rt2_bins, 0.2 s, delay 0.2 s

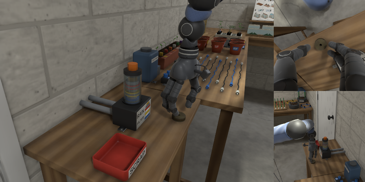R 583 -75 51, 1 0 -100, 22 98 1, 56, tips 0 -40 177, 15 38 178, -15 39 178. Camera 272 492 398, 61 -67 -42, -73 -68 2

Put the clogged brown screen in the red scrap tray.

0 128 130 114 128 128 128 162 128 128 128 128 128 128 128 128 128
